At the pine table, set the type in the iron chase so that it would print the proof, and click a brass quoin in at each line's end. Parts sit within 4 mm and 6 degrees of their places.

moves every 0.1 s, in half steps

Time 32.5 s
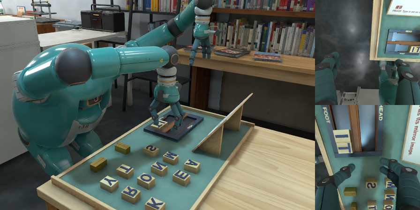C523 R508606460500600501583501444057t500462645i512537647m488537647e446546416 L545567541500600499445499416126t500575645i512426647m488426647e522543602

R515506382
R514510395
R512516409497500501500e482510481
R508516433e490508489
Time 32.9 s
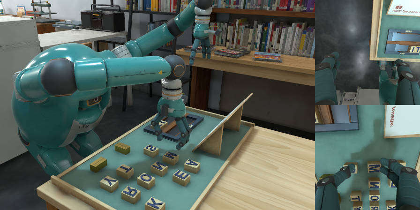C523 R511609437500600501583501445057t500462645i512537647m488537647e441550409 L545567541500600499445499416126t500575645i512426647m488426647e522543603

R505512459
R503508477
R501502492
hold
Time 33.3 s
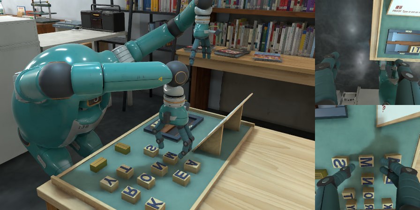C523 R512610430500600500583501445057t500462645i512537647m488537647e440551408 L545567541500600499445499416126t500575645i512426647m488426647e522543602

R500500500
hold
hold
R498506504t500504500i500496500m500496500
R498514505t500505500i500495500m500495500
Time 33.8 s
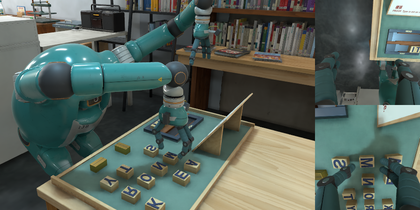C523 R512611431500600500583500445055t500464645i512536647m488536647e440551408 L545567541500600499445499416126t500575645i512426647m488426647e522543602

R498522504i500495500m500495500
R499524502t500505500i500495500m500495500
R499518502t500505500i500495500m500495500
R499510502t500505500i500495500m500495500
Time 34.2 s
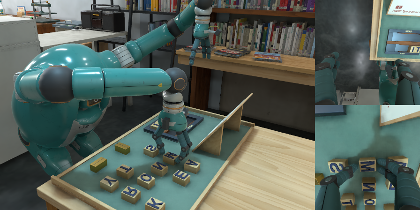C523 R511615431500600500583500444043t500469645i512530647m488530647e440553407 L545567541500600499445499416126t500575645i512426647m488426647e522543602

R500504500t500505500i500495500m500495500
R500502500t500505500i500495500m500495500
Rt500505500i500494500m500495500
Rt500502499i500497499m500498499
Rt500509498i500493498m500493498
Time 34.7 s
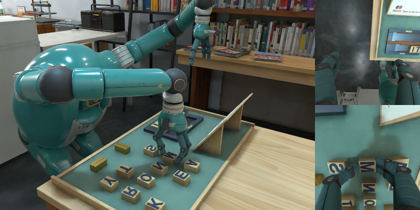C523 R511616431500600500583500444037t500472646i512526647m488526647e440554407 L545567541500600499445499416126t500575645i512426647m488426647e522543602

R500500500t500515495i500489496m500489496
R500490500t500517495i500488497m500488497
R500478500t500517495i500487497m500487497
R500464500
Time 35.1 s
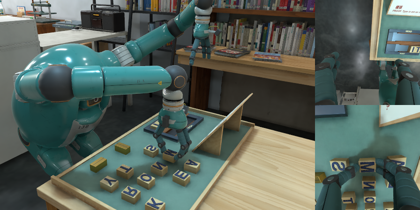C523 R511613431500600500583500444035t500474645i512526647m488526646e440553407 L545567541500600499445499416126t500575645i512426647m488426647e522543602

R500454504
R500462524498502499500i500487496
R499478548e508476517
R498492578500500500500
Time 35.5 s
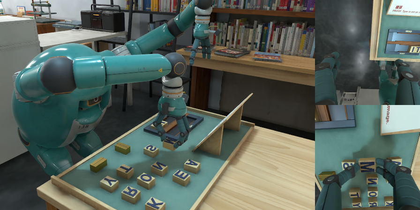C523 R511606438500600499583500444035t500474645i512525647m488526647e441548410 L545566541500600499445500416126t500575645i512426647m488426647e522543602

R497498604
R496500617
R495500620e540484548
R494502622e541482556
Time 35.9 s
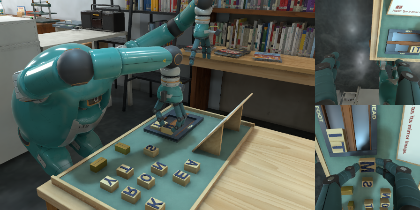C523 R510606464500600499583500444035t500474645i512525647m488526647e448546418 L545567541500600500445500416126t500575645i512426647m488426647e522543602

R495502620e540488557
R497504610e539492559
R495508599
R496508577
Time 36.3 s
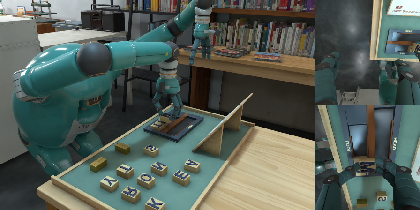C523 R509607487500600499583500444035t500474645i512525647m488526647e457543431 L545567541500600500445500416126t500575645i512426647m488426647e522543602

R498508554
R500504530
R500502515501500498500
hold
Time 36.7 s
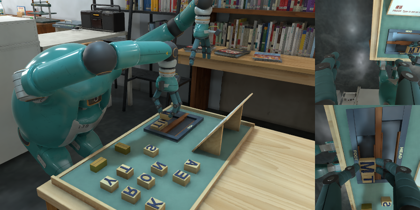C523 R509608493500600500583500444035t500474645i512525647m488526647e460544436 L545567541500600500445500416126t500575645i512426647m488426647e522543602

hold
hold
R500506500502500501500
R500510500501500503500
R499514497
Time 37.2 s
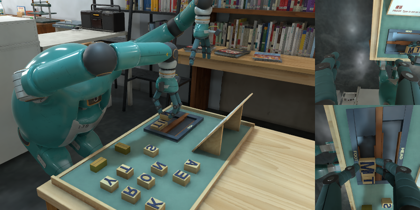C523 R509609493500600500583501444035t500474645i512525647m488526647e460545436 L545567541500600499445499416126t500575645i512426647m488426647e522543603

R498516499
R500518500
R500518500
R500516500
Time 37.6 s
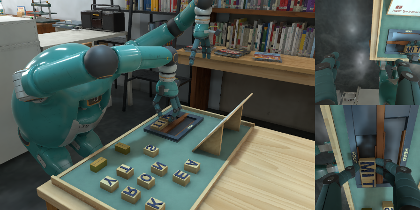C523 R508613493499600500583501444035t500474645i512525647m488526647e461546436 L545567541500600499445499416126t500575645i512426647m488426647e522543603

R498512499
R498508499
R499504497
hold
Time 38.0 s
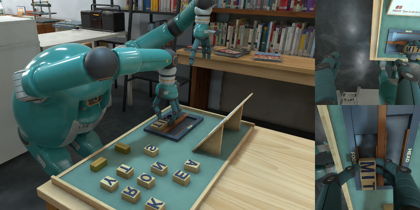C523 R508615493499600500583501444035t500474645i512525647m488526647e461547435 L545567541500600499445499416126t500575645i512426647m488426647e522543603

hold
Rt500512496i500490497m500490497
R500502500t500504499i500497499m500497499
Rt500499500i500501500m500501500
R500500500t500498500i500502500m500502500
R500492500t500497500i500503500m500503500
R500482500t500496500i500504500m500504500e495486502
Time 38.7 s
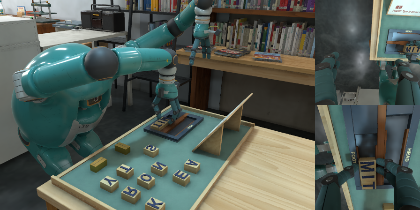C523 R508614493499600500583501444040t500471645i512528647m488528647e461547435 L545567541500600499445499416126t500575645i512426647m488426647e522543602

R500466500t500490500i500509500m500509500e492478503
R501458498t500492500e491480500
R502466486e490486493
R504482467e487494481
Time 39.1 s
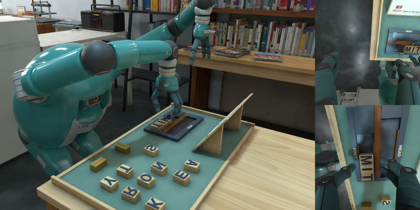C523 R508607491499600500583501444056t500463645i512536647m488536647e459543435 L545567541500600500445499416126t500575645i512426647m488426647e522543603

R508494433e479504460
R511500402500502500500e468506444
R511500382500504500500
R512498374
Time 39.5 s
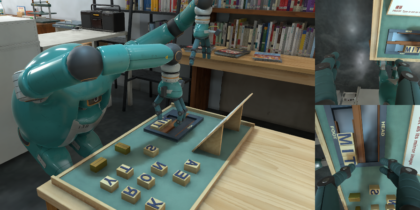C523 R511606469500600501582501443057t500462645i512536647m488536647e453544424 L545567541500600499445499416126t500575645i512426647m488426647e522543602

R513502372500502500500
R513502372500502500500
R515500373500504500500e471514463
R515500373e475510472
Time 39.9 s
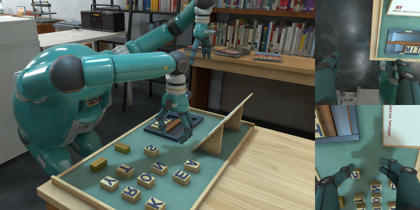C523 R514606441500600501581501441057t500462645i512536647m488536647e445549413 L545567541500600499445499416126t500575645i512426647m488426647e522543603

R512502374497502501500e483510479
R513504377497502501500
R512510389498502499500
R510516408498502499500
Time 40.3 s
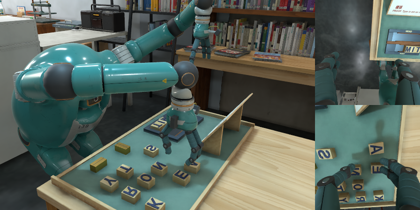C523 R517608415500600501580501440057t500462645i512536647m488536647e442552409 L545567541500600499445499416126t500575645i512426647m488426647e522543603

R506516433498502499500
R504512456
R503508477
R501504492
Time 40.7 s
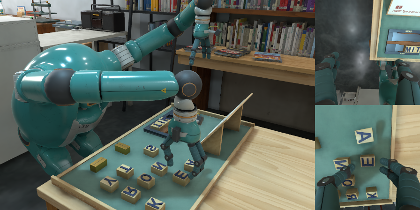C523 R518610407500600501579501439057t500462645i512536647m488536647e443555409 L545567541500600499445499416126t500575645i512426647m488426647e522543603

R501500498
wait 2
R501508503t500504500i500496500m500496500
R502516505t500505500i500495500m500495500
R503522503498502499500t500505500i500495500
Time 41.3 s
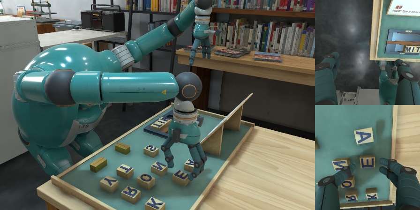C523 R518612407500600500579500439052t500465645i512534647m488534647e443556408 L545567541500600499445499416126t500575645i512426647m488426647e522543602

R501522503t500505500i500495500m500495500
R499518502t500505500i500495500m500495500
R500512500t500505500i500495500m500495500
Rt500505500i500495500m500495500
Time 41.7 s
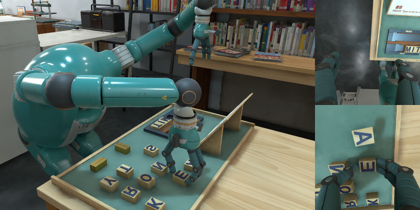C523 R518616407500600500579500438041t500470645i512529647m488529647e443558408 L545567541500600499445499416126t500575645i512426647m488426647e522543602

Rt500505500i500495500m500495500
R500500500t500501500i500495500m500495500
Rt500504499i500497499m500498499
Rt500510497i500493498m500493498
R500498500t500517495i500489497m500490497
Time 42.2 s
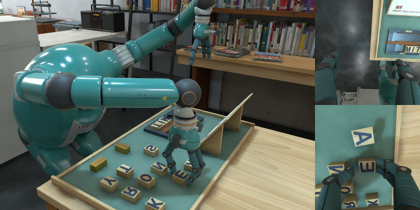C523 R518616407500600500579500438036t500473645i512526647m488526646e443558408 L545567541500600499445499416126t500575645i512426647m488426647e522543602

R500490500t500517495i500488497m500488497
R500478500t500517495i500487497m500487497
R499464502i500487496e501478507
R499454506e502474510
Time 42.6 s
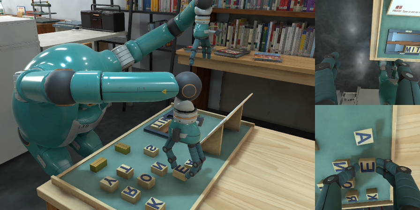C523 R518610408500600500579500438035t500474645i512526647m488526647e443556408 L545567541500600499445499416126t500575645i512426647m488426647e522543603

R500462524e500478509
R498478549500498500500e498482505
R495490581e501482507
R494498607500498500500
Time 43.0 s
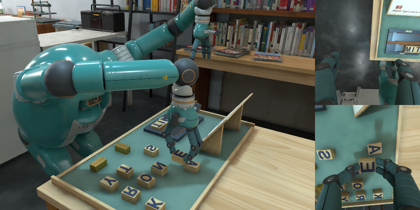C523 R517606421500600499579499439035t500474645i512525647m488526647e443551410 L545567541500600500445500416126t500575645i512426647m488426647e522543602

R494500622
R494500627502498501500
R494502627502496501500e525482533
R494500627
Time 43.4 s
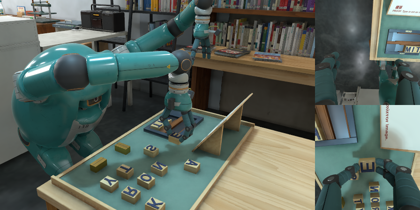C523 R516606449500600499581499441035t500474645i512525646m488526647e447548415 L545566541500600500445500416126t500575645i512426647m488426647e522543602

R494498627500498500500
R492500626502498501500
R492502626502496501500
R493504624e537488565
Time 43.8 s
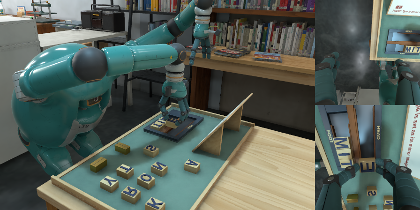C523 R514606476499600499582500443035t500474645i512525646m488526647e455546427 L545567541500600500445500416126t500575645i512426647m488426647e522543602

R494504616501498498500e533486567
R496506601501498498500
R495508579
R497508556
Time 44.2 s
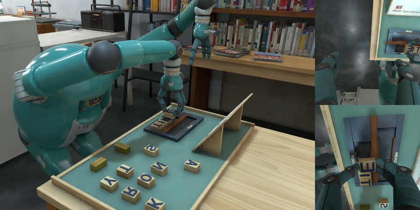C523 R513608497500600499583500444035t500474645i512525646m488526647e462544440 L545567541500600499445499416126t500575645i512426647m488426647e522543602

R499504532
R500502515
hold
hold
hold
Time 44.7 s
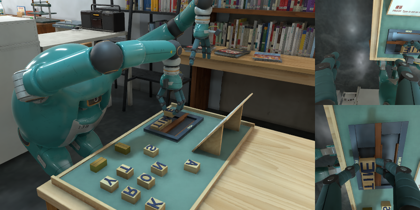C523 R513608500500600500582500443035t500474645i512525646m488526647e463545443 L545567541500600499445499416126t500575645i512426647m488426647e522543602

R500500500500498500500
hold
R500504500
R498510499
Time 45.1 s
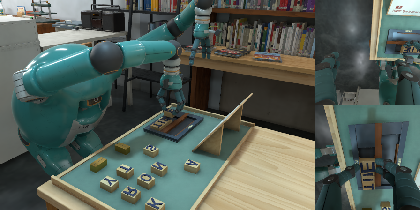C523 R513609500500600500583500444035t500474645i512525646m488526647e464545443 L545567541500600499445499416126t500575645i512426647m488426647e522543602

R498516499
R501516498
R500518500
R500518500
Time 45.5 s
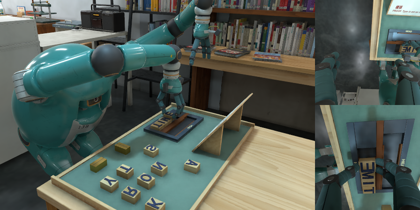C523 R512612500500600500583500444035t500474645i512525646m488526647e464547442 L545567541500600499445499416126t500575645i512426647m488426647e522543602

R498516499
R498512499
R499508497
hold
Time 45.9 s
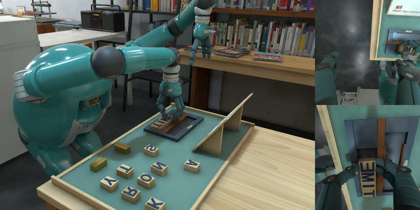C523 R512615499500600500583500444035t500474645i512525646m488526647e464548442 L545567541500600499445499416126t500575645i512426647m488426647e522543602

hold
hold
R500502500t500508498i500493499m500493499
Rt500500499i500499500m500499500
R498502499t500498500i500502500m500501500
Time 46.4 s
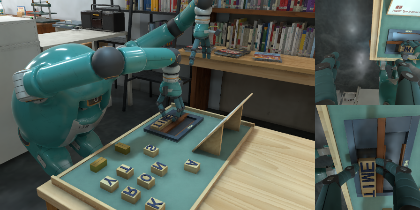C523 R512615499500600500583500444037t500472645i512526647m488526647e464548442 L545567541500600499445499416126t500575645i512426647m488426647e522543602

R498500499t500497500i500503500m500503500
R500492500t500497500i500504500m500504500
R500482500t500492500i500508500m500508500e498486505
R500466500t500491500i500509500m500509500e493476506
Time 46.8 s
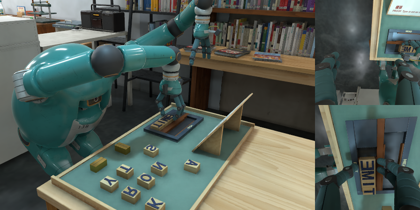C523 R512612499500600500583500444047t500467645i512532647m488532647e464547442 L545567541500600499445499416126t500575645i512426647m488426647e522543602

R499458497t500493500i500507500
R496466485
R491482467499502502500
R482492433
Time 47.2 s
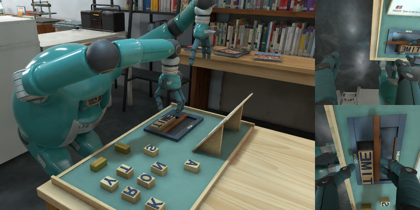C523 R511606494500600499583500444058t500462645i512537647m488537647e461543440 L545567541500600499445499416126t500575645i512426647m488426647e522543602

R473498403500502500500
R469502383500504500500e442498409
R466502375502504501500e436500412
R464502374502504501500e428504415
